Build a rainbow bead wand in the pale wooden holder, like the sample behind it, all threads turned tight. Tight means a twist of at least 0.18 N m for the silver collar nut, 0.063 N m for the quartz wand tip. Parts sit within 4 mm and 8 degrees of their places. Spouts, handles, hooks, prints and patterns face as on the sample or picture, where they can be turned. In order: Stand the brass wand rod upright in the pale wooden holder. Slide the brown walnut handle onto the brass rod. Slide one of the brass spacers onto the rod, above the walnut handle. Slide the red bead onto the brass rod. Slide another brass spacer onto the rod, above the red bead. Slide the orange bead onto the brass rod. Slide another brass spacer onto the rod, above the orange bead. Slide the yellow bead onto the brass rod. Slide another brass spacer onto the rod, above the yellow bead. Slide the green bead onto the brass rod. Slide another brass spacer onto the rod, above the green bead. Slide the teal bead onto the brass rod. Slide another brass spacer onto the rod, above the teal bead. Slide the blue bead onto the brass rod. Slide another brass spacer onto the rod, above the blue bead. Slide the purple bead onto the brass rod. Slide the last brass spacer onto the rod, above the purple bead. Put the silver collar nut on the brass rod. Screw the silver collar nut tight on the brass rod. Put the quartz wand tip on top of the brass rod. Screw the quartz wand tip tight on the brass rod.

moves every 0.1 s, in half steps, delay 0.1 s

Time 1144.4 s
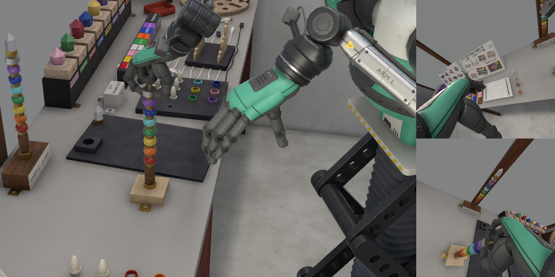C533 R479674558500600500414500551011t517528606i519564607m507545562r490543556l478542550e527599623 L522643471500600500597501523096t515512623i521394624m504394625r487393622l472396602e609627429

R500498500500518500500
R503498500500520500500
R501498502500520500500
R501498502500518500500
R502498499501518502500
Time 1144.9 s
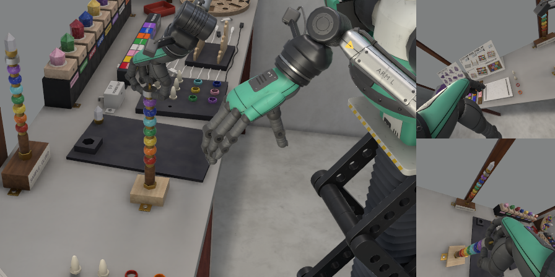C533 R479674558501600500423500564011t517529606i519564607m507545562r490543556l478542550e526600619 L522643471500600500597501523096t515512623i521394624m504394625r487393622l472396602e609627429

R503498500501516502500
R501498502500512500500
R501498502500508500500
R500498500500506500500
R502498499500506500500
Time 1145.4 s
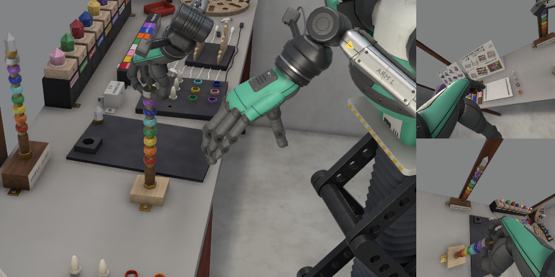C533 R479674558500600500430500572011t517529606i520564608m507545562r490543556l478542550e526601617 L522643471500600500597500523096t515512623i521394624m504394625r487393622l472396602e609627429

R503498500500508500500
R501498502500510500500e501494487
R501498502500514500500
R501498502500518500500
R503498500502520499500t506521489i503479487
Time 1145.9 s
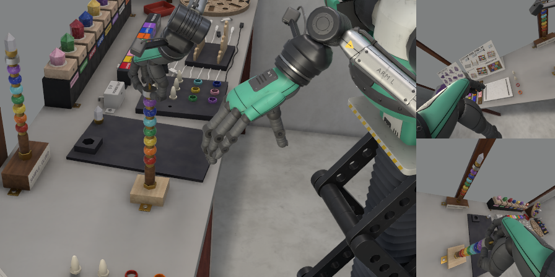C533 R479673558500600500438500578011t517529606i520564608m507545562r490543556l478542550e526601614 L522643471500600500597501523096t515512623i521394624m504394625r487393622l472396602e609627429

R502498499502516499500
R502498499500512500500
R503498500500508500500
R501498502500506500500
R501498502500506500500
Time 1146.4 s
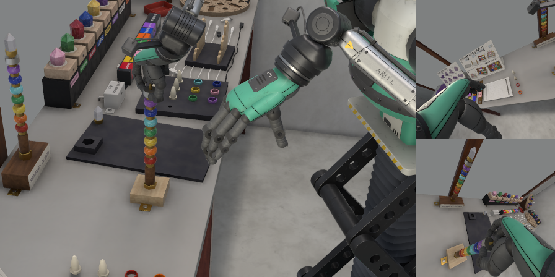C533 R479674558501600500445500584010t520529606i518563607m507545561r490543556l478542550e525601612 L522643471500600500597500523096t515512623i521394624m504394625r487393622l472396602e609627429

R503498500501508502500
hold
hold
hold
R501498502500498500500t501516493i503484491m500500501
R501498502500496500500t500506498i501494498
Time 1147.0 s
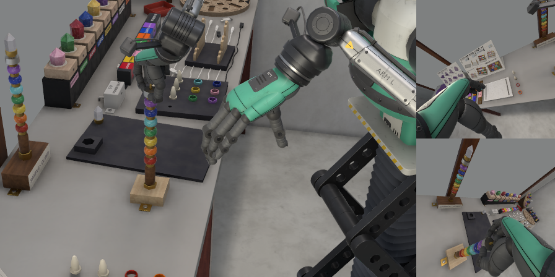C533 R479674558500600500448500585010t520529606i518563607m507545561r490543556l478542550e525602611 L522643471500600500597500523096t515512623i521394624m504394625r487393622l472396602e609627429

R500498500500496500500t500499500i500500501m500500501
R500498500500492500500t500498500i500501500m500500499
R500500500502482499500t500498500i500501499m500500499
R501500502502464499500t500498500i500501499
R500498500500432500500t499495500i499505499m500499502r500499501l500499501e513486555
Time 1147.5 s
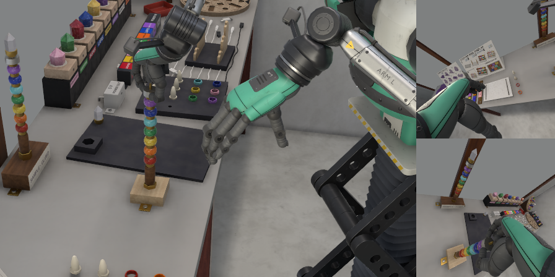C533 R479673558500600500441500581014t519526607i517566608m507545561r490543556l478542550e525601613 L522643471500600500597501523096t515512623i521394624m504394625r487393622l472396602e609627429

R500498503500404500500t498492499i499508499m500499506r500497503l501497503
R500496503500390500500t498495499i499506500m500500507r500498506l500499504e526496600
R500496503500386500500t499499499m500501507r500499504l500499503
R500498500498384501500t499502500m500500506r500500503l501500505e532518598
R500498500498386501500m500499505r500500502
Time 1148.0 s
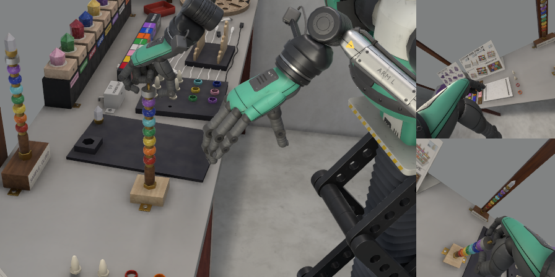C533 R479673558501600501400501503024t517520606i516573607m507545570r490540561l478539555e531601638 L522642471499600500597501523096t515512623i521394624m504394625r487393622l472396602e609627429

R499496498498396501500i500499500r500500502l501500504
R497498500499406498500r500500502l500500502
R497498500498426501500m500500501r500500502e510522527
R497498500498460501500r500500502
Rr500500502
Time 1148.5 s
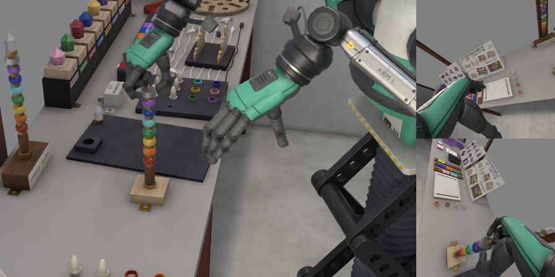C533 R478673558500600501429500430022t517521606i517572607m507544574r490540565l479539559e535607648 L522643471500600500597501523096t515512623i521394624m504394625r487393622l472396602e609627429

hold
hold
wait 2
R500502500
hold
hold
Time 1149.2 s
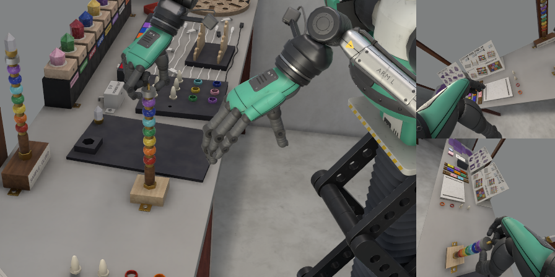C533 R478673558500600501430501429022t517521606i517572607m507544574r490540566l479539559e535607648 L522643471500600500597501523096t515512623i521394624m504394625r487393622l472396602e609627429

hold
R503500500500502500500t501505500i501495500
R504500499500506500500
Ri500495500
Rt500502500i500495500
Rt499497500i499500500
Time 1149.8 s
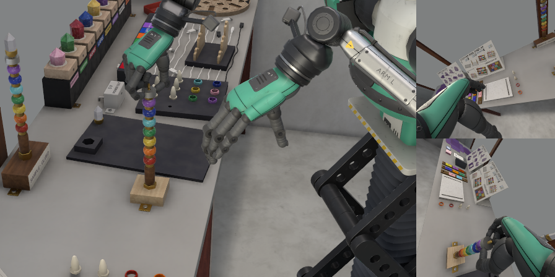C533 R479673558500600501428501431015t517525607i517568608m507544574r490540566l479539559e535607648 L522643471500600500597501523096t515512623i521394624m504394625r487393622l472396602e609627429

Rt500506498i501493497m500500499r500500499l500500499
Rt501515494i503486492m500500497r500500497l500500497
R500498500500502500500t502522491i504480489l501500497
Rt502520491m500500497r500500497
Rt502522490i504478488m500500497r500500497l501501498
Rt502519491i503481490m500500497l501501498
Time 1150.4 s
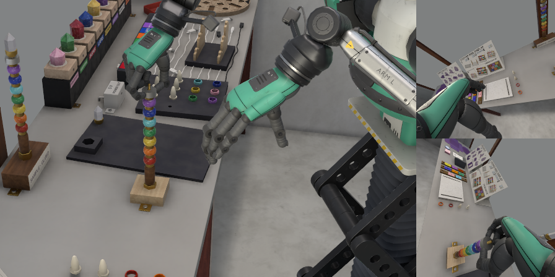C533 R479673558500600501427501431013t517527607i519566608m507544571r490540563l479539556e535607648 L522643471500600500597501523096t515512623i521394624m504394625r487393622l472396602e609627429

Rt501514494i502485493m500500497r500500497l500500498
R500500500t501511495i502488494m500500497l500500498
Rt501509496i502490495
R500500500500496500500t500503499i500496499m500500501r500500501l501500500
R500500500500492500500t500499500i500501500m500500502l500500501
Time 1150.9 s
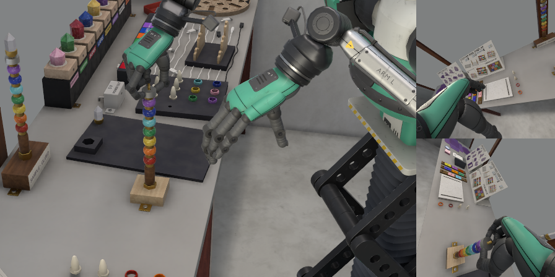C533 R479673558500600501428500431014t517526607i517566608m507544566r490540559l479540553e535607648 L522643471500600500597501523096t515512623i521394624m504394625r487393622l472396602e609627429

hold
Rt500498500i500502500l500500501
Rt500497500i500502500
Rt499494500i499506499m500500501r500500501l501500501
Rt499496500m500500503r500500502l500500502
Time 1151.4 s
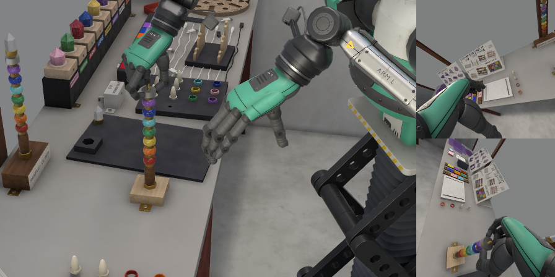C533 R479673558500600501430500429017t517524607i517568608m507544568r490540561l479540555e535608649 L522643471500600500597501523096t515512623i521394624m504394625r487393622l472396602e609627429

Rt499499500r500501503l500499504
Ri500501500m500500503r500501503
Rm499500504r500500502l500500502
R502500499t501503499i500498500m499500504r500500502l500500501
R502500499500502500500t501505499i500495500m500500502
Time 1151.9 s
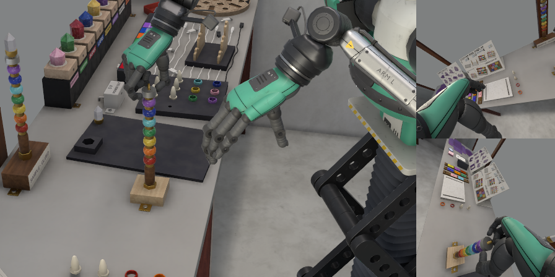C533 R479673558500600501430500429023t516521607i517573607m506544572r490540564l479539559e535608649 L522643471500600500597501523096t515512623i521394624m504394625r487393622l472396602e609627429

R500502500500504500500
R500502500500504500500i500495500
Ri500495500
R500500500500502500500t500496500i501495500
Rt500501500i501497499
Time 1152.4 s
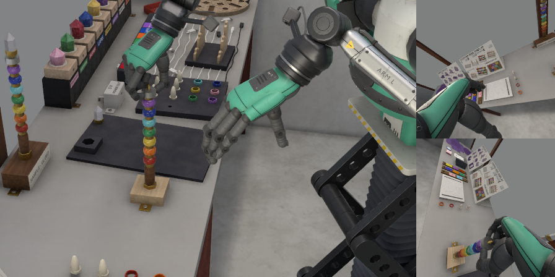C533 R479673558500600501428501430015t517525606i517567608m506544574r490540566l479539559e535607648 L522643471500600500597501523096t515512623i521394624m504394625r487393622l472396602e609627429

Rt501512496i502490495m500500497r500500498l500501498
Rt502521492i503484490r500500497l501500497
Rt502522491i503481489m500500497l501501497
Rt503523490i504479488m500500497r500500497l501501498
Rm500500497r500500497l500500498
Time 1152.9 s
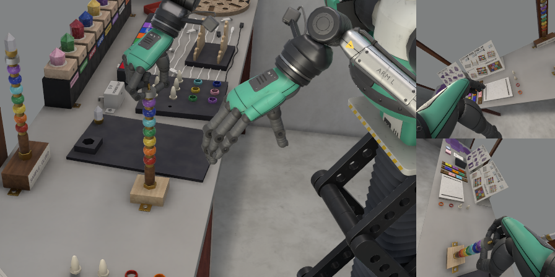C533 R479673558500600501428501431014t517526606i519565607m506544572r491540563l479539556e535607648 L522643471500600500597501523096t515512623i521394624m504394625r487393622l472396602e609627429

Rt502523489i500478487m500500497l500500498
Rt503523489m500500497r499500497l500500498
hold
Rm500500497r500501497l500501498
Rt503518492i503482491
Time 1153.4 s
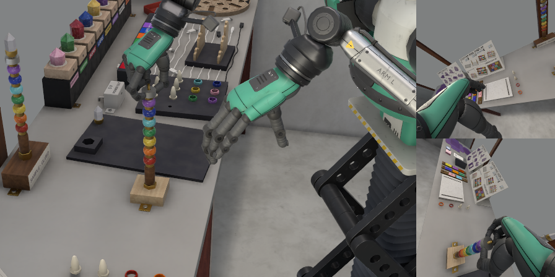C533 R479673558500600501428501431013t517527607i518566608m506544567r490540559l479540553e535607648 L522643471500600500597501523096t515512623i521394624m504394625r487393622l472396602e609627429

R500500500500496500500t501506498i501493498m500500501r500500501l501500500
R500500500500494500500t499499500i499500500l500499501
R500502500500494500500t498498500i497502500
Rt499498500i499503500l500500501
Rt500497500i499503500
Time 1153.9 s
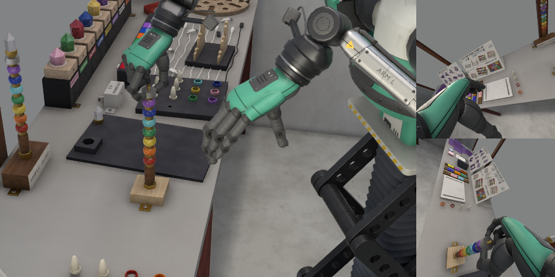C533 R479673558500600501430500428015t517526607i519567609m506544567r490540559l478540553e535608649 L522643471500600500597501523096t515512623i521394624m504394625r487393622l472396602e609627429

Rt500494500i499506500m500500501r500500501l500500501
Rt500496500i498505499m500499504r500500503l500500502
Rt500499500m500498505r500500504l500500503
Rm500499506r500500504l500500503
Rm500500505r500500502
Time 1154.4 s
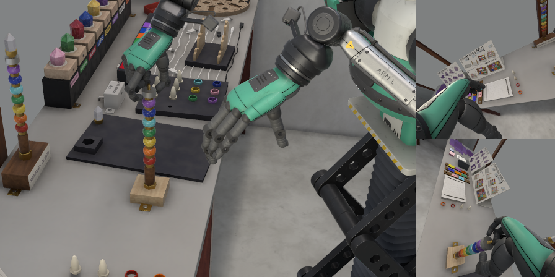C533 R479674558500600501431500428023t516520607i517573608m506543570r490540562l478540556e535608649 L522643471500600500597501523096t515512623i521394624m504394625r487393622l472396602e609627429

R500498500500498500500t501503500i500497500m500502504r500500503l501499503
R502500499500490500500t501505500i500495500m500501501
R500502497500484500500
R500502500500488500500i500495500m500500499
R500500500t500497500i501495500
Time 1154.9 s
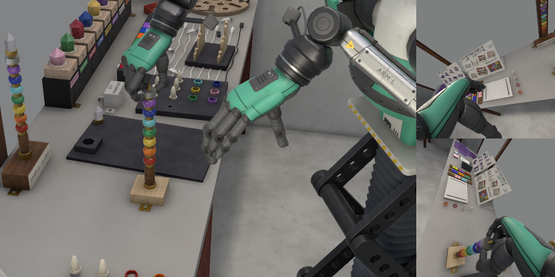C533 R479674558500600501435501424017t517525607i517569608m506543575r490540566l479539559e535609649 L522643471500600500597501523096t515512623i521394624m504394625r487393622l472396602e609627429

Ri500495500
Rt500502499i501497499
Rt500510497i501493496m500500497r500500497l500500498
Rt501516494i503488493
Rt501516494i503486492m500500497r500500497l501500497
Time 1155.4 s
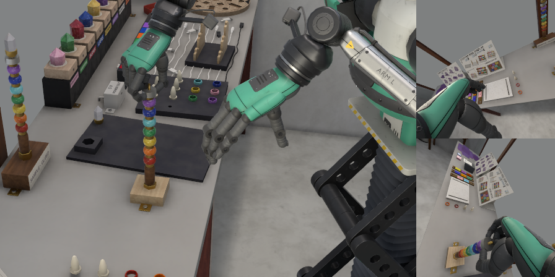C533 R479674558500600501437500423014t517525606i518565607m506543574r490540566l479539559e535609649 L522643471500600500597501523096t515512623i521394624m504394625r487393622l472396602e609627429

Rt502517493i503484492m500500497r500500497
Ri502483492m500500497r500500497l501501497
Rt501517493m500500497r500500497
Rt501517493i503482491m500500497r500500497l500500498
Rt502518492i504481490m500500497l500500498
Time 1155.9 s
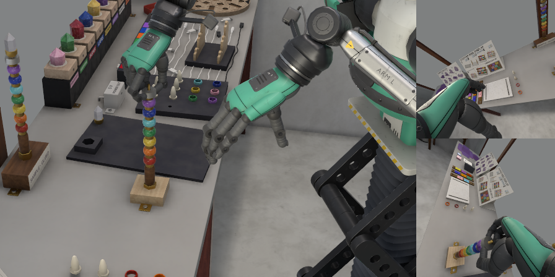C533 R479674558500600501437500423012t518527606i518565607m506544569r490540560l479540554e535609649 L522643471500600500597501523096t515512623i521394624m504394625r487393622l472396602e609627429

R500498500m500500497r500501497l500500498
Rt503517493i499483491m500500497l500501498
Rt501515493i502484492m500500497
R502498499m500501498r499501499l500501499
Rt501510495i498488494m500501498r499501499l500501499
